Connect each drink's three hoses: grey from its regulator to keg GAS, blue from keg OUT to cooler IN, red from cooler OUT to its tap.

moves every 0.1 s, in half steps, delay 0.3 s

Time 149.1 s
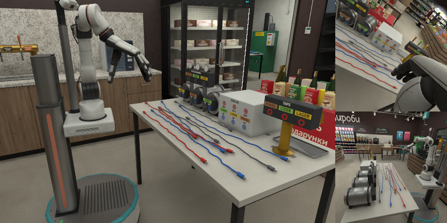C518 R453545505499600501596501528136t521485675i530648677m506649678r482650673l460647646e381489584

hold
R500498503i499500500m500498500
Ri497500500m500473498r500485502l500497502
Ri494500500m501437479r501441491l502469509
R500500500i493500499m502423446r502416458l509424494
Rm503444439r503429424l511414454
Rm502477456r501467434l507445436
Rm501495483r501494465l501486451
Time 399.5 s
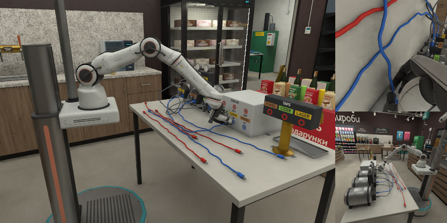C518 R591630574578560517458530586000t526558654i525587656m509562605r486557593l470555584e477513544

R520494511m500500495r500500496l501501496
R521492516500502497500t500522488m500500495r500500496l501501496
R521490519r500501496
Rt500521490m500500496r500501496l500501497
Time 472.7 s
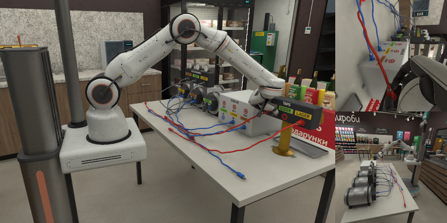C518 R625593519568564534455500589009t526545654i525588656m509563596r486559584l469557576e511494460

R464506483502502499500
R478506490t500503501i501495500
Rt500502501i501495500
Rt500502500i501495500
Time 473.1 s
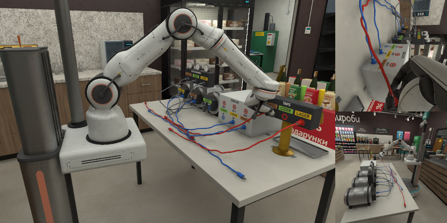C518 R619594517570563534456500590004t524548654i525585657m509561605r486557593l470555584e508490459

Rt500503500i500495500
R499496498t500504500i500495500
R499494498t500504500i500495500
R499494498t500505499i501494499
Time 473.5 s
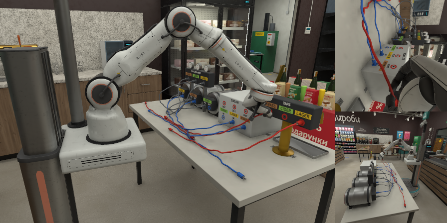C518 R618595516570563534456500590000t524551655i526579657m509561605r486557594l470555585e507489458

R500494500t500501499i500499499
R506494500t501512494i502488493m500500498r500500498l500500498
R511494504t503523487i505478486m500500495r500500496l501500496
R515496505t505531481i507471479r500500496
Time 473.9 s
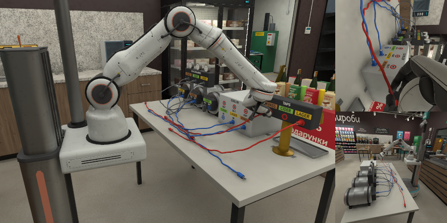C518 R617595516570563534457500590000t524553656i526578658m509561605r486557594l470555585e507488458

R516494507i506472480m500500495r500500496l501501496
R519494510t504530483i506472482m500500495r500500496l501501496
R522494510t504529484r500500496
R525494510t503529485i505473484m500500496r500501496l500501497
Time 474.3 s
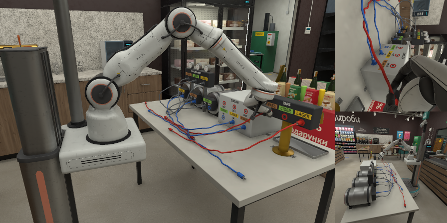C518 R619595517569564534456500590000t526554653i527576654m509562600r486557589l470556580e508490459

R528492511m500500496r499501496l500501497
R526492512t503527487i505475486m500500496r499501496l500501497
R525492513t502526489i504476488m500501496r499501497l500501497
R523490515r500502498l500501498
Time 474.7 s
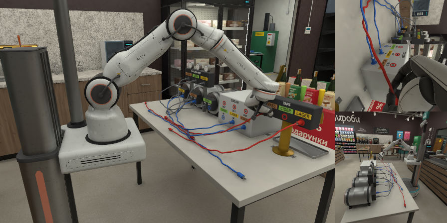C518 R620595517569564534456499590000t526554651i527576653m509562594r486558584l470557576e509491459

R520490514t503527488i505475487m500502498r500502498l500501499
R513492510
R508492503t503528487i505474486r499502499
R503492500t503527488i505475487
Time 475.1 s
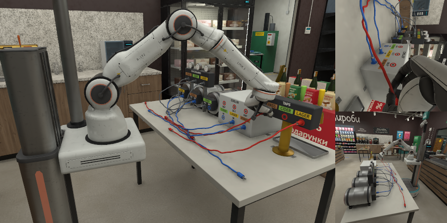C518 R620595518570563534457499590000t526554651i527576653m509563590r486559581l469559573e509491459

R499494498i505476487
R501494502i505475485
Rt503528485i505474484
R504496505
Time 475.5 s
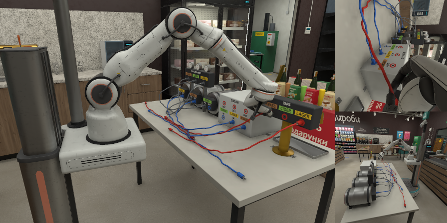C518 R619595517570563534457500590000t526554653i527576655m509564590r485561580l469559573e508489459

Rt503529484i505473483r500500499
Rl500500499
R510496505m500500499
R515496505
R516494507r500501499
R521494509l501501500
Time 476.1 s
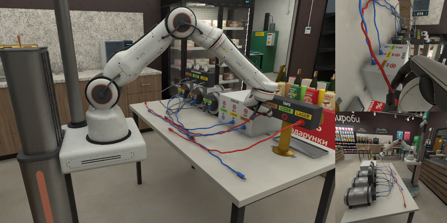C518 R619595517570563534457500590000t526554653i527576655m509564590r485561580l469559573e508490459

R525492510t503529485
R529492512i505473484
R532490512t503527488i505475487
R535490513t502525489i504477488m500500501l501499501
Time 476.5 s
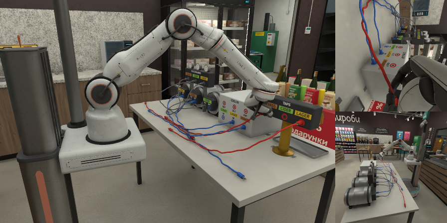C518 R620595517569563534456499590000t526554652i527576654m510564589r486561579l469559572e509491459

R536490511i504476488r500500501
R535488510
Rt502526489
R532488512i504475488
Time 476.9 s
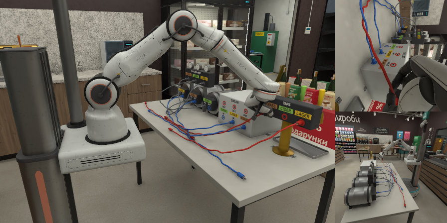C518 R620595518569563534456499590000t526554651i527576653m510564589r486561579l469559572e510492459

R531488515t502527488
R530488516i504474487
R530488519t503528488r500500499
R527488519t503528487i505474486m500500499
R519488513l500501499
R510490505
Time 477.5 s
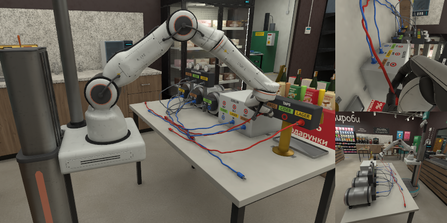C518 R621595518570563534456499590000t526554650i528576652m509564590r486561580l469559573e510492459

R503490500
R496492498t503528488i505475487
R499492498t503528486i505474485
R503494503t504529485i506473484
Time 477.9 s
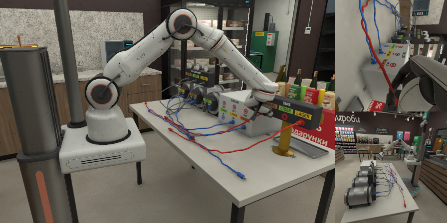C518 R619595517570563534457499590000t526554652i527576653m510564589r486561580l469560572e509490459

Ri506473483
hold
hold
R501496502t502521490i504481489m500500503r500499502l501499502
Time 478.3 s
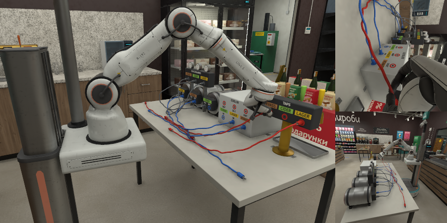C518 R619595517570563534457500590000t526554653i527576655m510564589r486561580l469560572e508489459

R497494500t500508497i501495497m500499506r500497509l501497507
R490474498500502503500t499498501i499505501m499498513r500497507l502495509
R479456500502506506500t499497502i499507502m499499508r500498510l501497509
R453460522505514515500t499496501i499507501r500499507
R427482544507520523500i499503501m500500503r500499504
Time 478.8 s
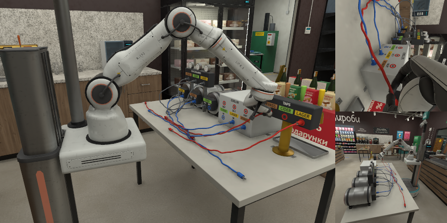C518 R618593516569564533457499590000t525553654i526578656m509562596r486558587l470556578e507488458

R420504563508522525500t500499500m500500503r500500502l500500502
R423516566509522526500i500499500m500500503
R422520569509522526500t500501500m500500503
R422518569509522526500m500500503
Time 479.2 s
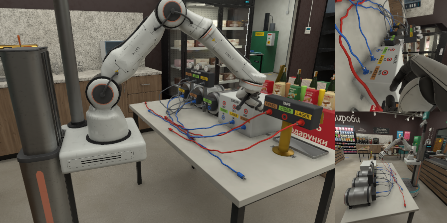C518 R605589525564572528471489595002t524550655i525585657m509562602r486557593l470555584e497479462

R421518568509522526500
R424518565509522526500
R424518565509522526500
R424520565511522525500
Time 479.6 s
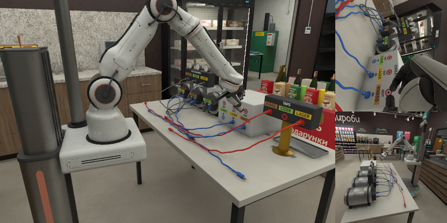C518 R590594538554581523489480597001t524550655i525584657m509561605r486557594l469555585e491475467

R424520568512524526500
R424520568511524528500
R424518565509522526500
R421520565511522525500
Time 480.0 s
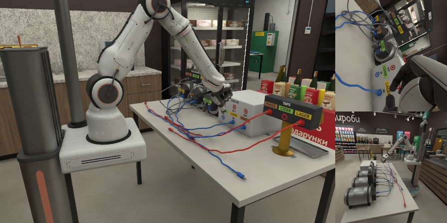C518 R571600555539590520515472595001t524550655i525584657m509561605r486557594l469555585e484473476

R426518564511522525500
R424520565509522526500
R426520564511522525500
R423520564511524525500
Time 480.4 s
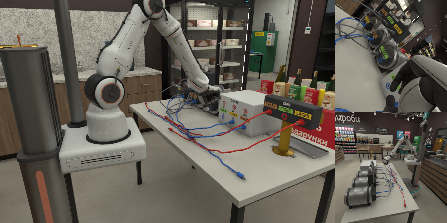C518 R553605570524595521537471588001t524551655i525584657m509561605r486557594l469555585e479473484

R426520564509524526500
R426520564509522526500
R427520563511522525500
R424520562511522525500
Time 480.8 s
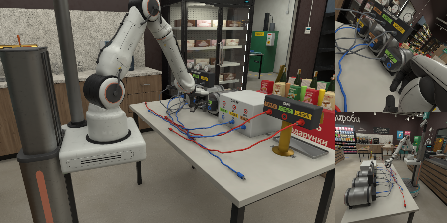C518 R536610585509597525558475578001t524551655i525584657m509561605r486557594l469555585e474475492

R423522564511524525500
R424522562509524526500
R424522562509524526500
R427522563511522525500
